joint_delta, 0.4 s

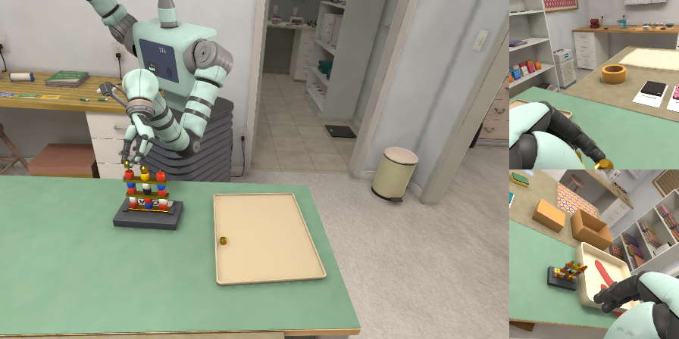R joints 151 47 -85 89 -108 112 -142, 405 4 474, 0 0 -100, 100 0 0, 81, tips 13 -10 103, 18 89 104, 3 90 105. L joints 40 10 18 118 18 -131 121, 539 391 164, 64 -2 -77, -3 -100 0, 4, tips 13 -29 104, 13 -53 105, 6 -38 54. Torso joints 238. Base. Camera 882 936 536, -73 -44 -53, -56 82 9

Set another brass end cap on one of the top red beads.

L488501496500497513501496t500493498i501507498m500500500 B500500500
